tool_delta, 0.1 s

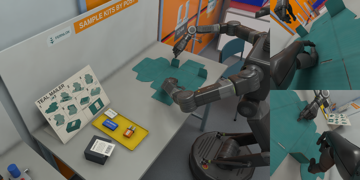R 310 1013 1533, -33 94 8, -49 -10 -87, 30, tips 16 16 107, 16 77 108, 6 43 74, -10 40 66, -22 39 59. L 263 1136 1295, 10 95 28, -32 30 -90, 0, tips 32 -78 94, 29 -111 121, 6 -41 64, -10 -37 59, -22 -38 54. Base. Camera 1125, -1 66 75, 100 2 0

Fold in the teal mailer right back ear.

R499500501500501500499t500501500i500500500m500500500r500500501l500500500 L506511523489500501500t500500500i498530506m500500500r500500501l500500500 B500500500
